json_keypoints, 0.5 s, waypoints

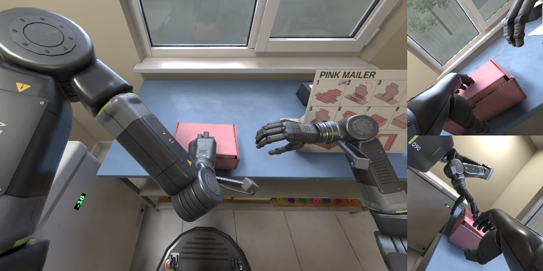R 406 -192 110, 2 62 -79, 3 79 62, 52, tips 15 13 124, 21 80 125, 4 80 125, -13 81 122, -27 83 110. L 389 -6 80, 35 -1 -94, -94 4 -35, 96, tips 15 5 124, 21 -107 123, 4 -111 124, -13 -105 121, -27 -97 106. Base. Head 2 43. Camera 147 0 492, 63 2 -78, 3 -100 -1
{"right": {"points": [403.0, -265.6, 204.6, 404.9, -219.8, 88.0, 406.9, -163.4, 132.3], "thumb": [14.9, 13.2, 124.4], "index": [20.7, 80.1, 125.1], "middle": [4.3, 80.0, 125.4], "ring": [-12.6, 81.1, 121.7], "little": [-27.1, 83.0, 109.5]}, "left": {"points": [347.5, -5.1, 193.0, 334.5, -4.1, 60.4, 443.3, -8.4, 100.4], "thumb": [15.1, 5.4, 124.2], "index": [20.9, -107.4, 122.7], "middle": [4.4, -110.9, 124.1], "ring": [-12.6, -105.5, 121.4], "little": [-27.1, -97.2, 105.9]}, "base": [0.0, 0.0, 0.000], "head": [0.028, 0.746]}

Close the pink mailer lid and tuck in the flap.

{"right": {"points": [403.2, -265.8, 204.0, 405.0, -220.2, 87.3, 407.1, -163.5, 131.8], "thumb": [14.9, 12.9, 124.6], "index": [21.1, 80.3, 125.1], "middle": [4.3, 80.2, 125.5], "ring": [-12.6, 80.9, 121.7], "little": [-27.2, 82.8, 109.6]}, "left": {"points": [339.8, -4.0, 219.9, 330.1, -3.2, 88.6, 431.8, -7.2, 125.8], "thumb": [15.3, 4.9, 124.2], "index": [20.9, -92.9, 126.9], "middle": [4.4, -103.7, 125.2], "ring": [-12.5, -100.2, 121.4], "little": [-27.6, -99.5, 104.8]}, "base": [0.0, 0.1, 0.000]}
